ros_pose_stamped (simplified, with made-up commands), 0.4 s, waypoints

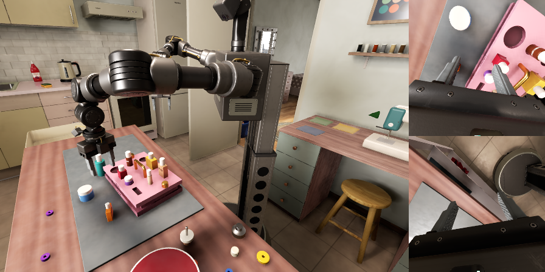R 448 -240 1042, 0 0 -100, -100 0 0, 80. L 589 324 988, -1 0 -100, -59 -81 0, 64. Base. Camera 248 952 1413, -5 -90 -43, -100 5 2
right_pose: {position: {x: 0.4479, y: -0.2400, z: 1.0425}, orientation: {x: -0.708, y: 0.707, z: 0.000, w: 0.001}}
right_gripper: {position: 0.0800}
left_pose: {position: {x: 0.5886, y: 0.3243, z: 0.9884}, orientation: {x: 0.951, y: -0.309, z: -0.002, w: 0.002}}
left_gripper: {position: 0.0640}
base: {forward: 0.0000, left: 0.0000, turn_left: 0.000}

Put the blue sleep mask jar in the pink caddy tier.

right_pose: {position: {x: 0.4484, y: -0.2400, z: 1.0426}, orientation: {x: -0.708, y: 0.707, z: 0.000, w: 0.001}}
left_pose: {position: {x: 0.6674, y: 0.3312, z: 0.9364}, orientation: {x: 0.975, y: -0.223, z: 0.000, w: -0.003}}
